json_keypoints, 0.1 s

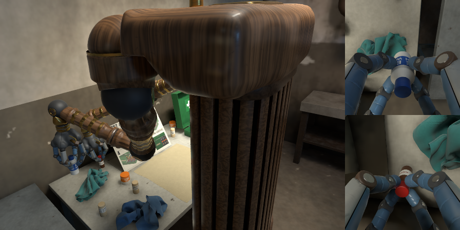R 807 -106 881, -3 -21 -98, 78 61 -15, 18, tips 0 -18 178, 19 0 178, 0 20 178, -19 0 178. L 658 140 1039, 0 0 -100, -62 78 0, 33, tips 0 27 178, 26 0 179, 0 -26 179, -27 0 178. Base. Camera -322 611 1678, 55 -73 -40, -81 -59 -5
{"right": {"points": [810.1, -81.4, 998.3, 792.2, -117.9, 883.8, 821.9, -94.7, 878.1], "thumb": [0.0, -17.7, 178.1], "index": [18.7, 0.3, 178.2], "middle": [-0.1, 20.0, 178.3], "ring": [-19.2, 0.0, 177.9]}, "left": {"points": [658.8, 140.2, 1158.9, 641.7, 161.4, 1039.0, 675.0, 119.6, 1038.8], "thumb": [0.0, 26.8, 178.4], "index": [26.5, -0.2, 178.7], "middle": [-0.1, -26.3, 178.7], "ring": [-26.7, 0.1, 178.2]}, "base": [0.0, 0.0, 0.000]}

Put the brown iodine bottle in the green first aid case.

{"right": {"points": [810.0, -80.5, 1002.9, 798.0, -112.3, 887.3, 816.0, -98.2, 883.8], "thumb": [0.0, -6.9, 172.5], "index": [2.4, 0.0, 168.8], "middle": [0.0, 2.7, 168.8], "ring": [-3.1, 0.0, 168.7]}, "left": {"points": [658.8, 140.4, 1159.0, 646.5, 155.7, 1039.1, 670.5, 125.6, 1038.9], "thumb": [0.0, 12.6, 171.4], "index": [5.6, 0.4, 167.7], "middle": [0.2, -6.2, 168.7], "ring": [-7.0, 0.2, 168.0]}, "base": [0.1, 0.0, 0.000]}
